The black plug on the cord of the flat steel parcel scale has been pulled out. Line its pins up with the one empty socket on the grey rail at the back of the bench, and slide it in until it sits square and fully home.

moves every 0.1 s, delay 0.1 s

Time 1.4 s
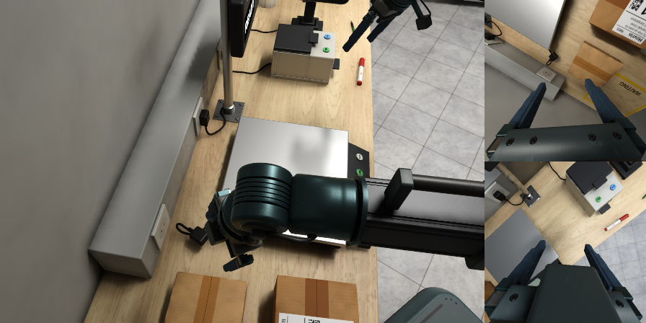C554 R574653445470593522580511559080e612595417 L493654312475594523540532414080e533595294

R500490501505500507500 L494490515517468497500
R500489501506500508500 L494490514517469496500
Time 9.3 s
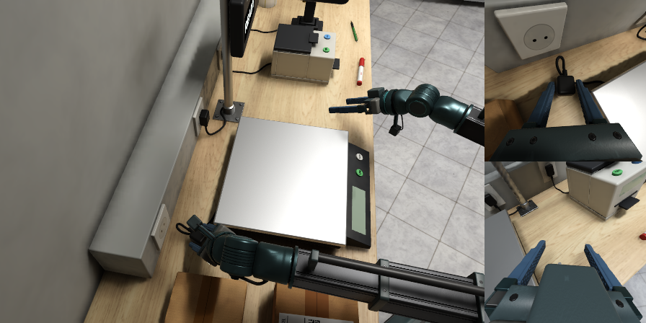C554 R574708445435557549571525565080e635672400 L476721344460577550554475581043e525672308

L500496498495500508500
L501496498495500508500
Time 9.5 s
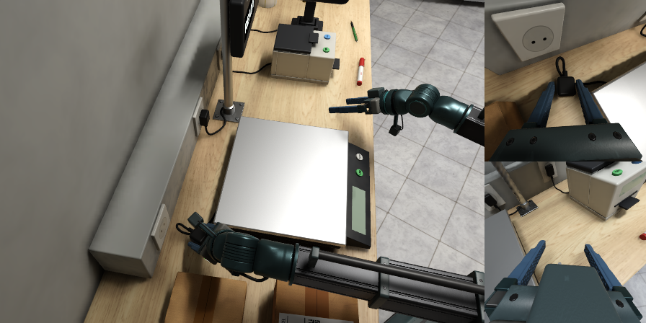C554 R574708445435557549571525565080e635672400 L476721344457577548555480581043e527672309

L501497499497500505500
hold
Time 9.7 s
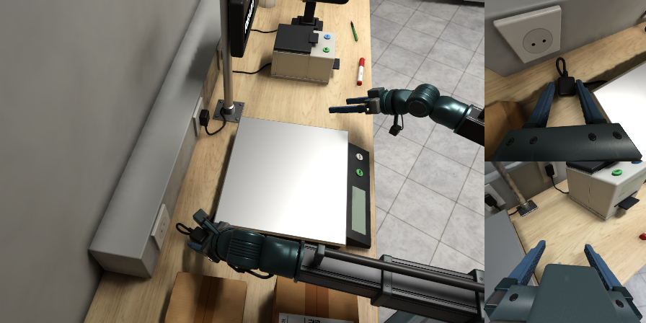C554 R574708445435557549571525565080e635672400 L475720344452576545556487582043e529672310

hold
L501498499500500500460
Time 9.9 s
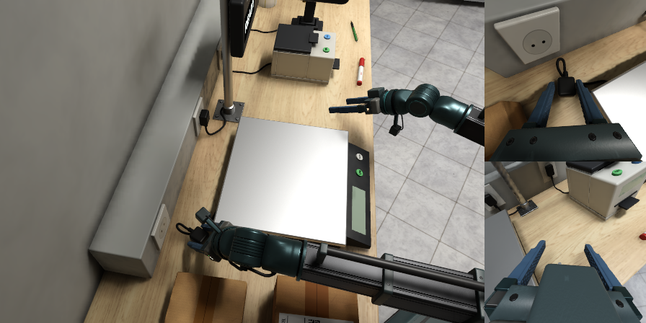C554 R574708445435557549571525565080e635672400 L475720344451576544556488582043e530672310

L501498499500500500460
L501498500500500500460
